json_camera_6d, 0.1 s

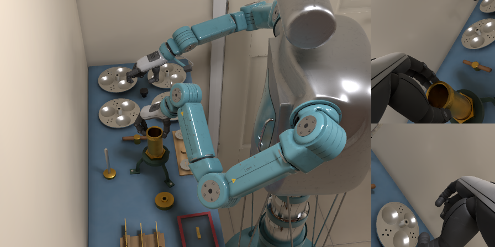R -155 -140 1856, -34 62 71, -89 4 -46, 35, tips 16 12 111, 15 81 112, 6 43 74. L -96 27 1655, -1 71 71, 95 22 -20, 45, tips 15 -16 124, 24 -76 126, 6 -75 126. Base. Camera 1386, 0 -70 -72
{"right": {"position": [-0.155, -0.140, 1.856], "rotation": [0.313, 0.782, -0.539, -0.887, 0.037, -0.461], "gripper": 0.035, "thumb": [0.016, 0.012, 0.111], "index": [0.015, 0.081, 0.112], "middle": [0.006, 0.043, 0.074]}, "left": {"position": [-0.096, 0.027, 1.655], "rotation": [0.299, -0.674, 0.676, 0.954, 0.218, -0.205], "gripper": 0.045, "thumb": [0.015, -0.016, 0.124], "index": [0.024, -0.076, 0.126], "middle": [0.006, -0.075, 0.126]}, "base": [0.000, 0.000, 0.000]}

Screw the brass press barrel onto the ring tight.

{"right": {"position": [-0.155, -0.140, 1.856], "rotation": [0.313, 0.782, -0.539, -0.886, 0.037, -0.461], "gripper": 0.035, "thumb": [0.016, 0.012, 0.111], "index": [0.015, 0.081, 0.112], "middle": [0.006, 0.043, 0.074]}, "left": {"position": [-0.096, 0.029, 1.657], "rotation": [0.299, -0.674, 0.676, 0.954, 0.218, -0.205], "gripper": 0.030, "thumb": [0.018, -0.034, 0.121], "index": [0.023, -0.067, 0.124], "middle": [0.006, -0.066, 0.123]}, "base": [0.000, 0.000, 0.000]}
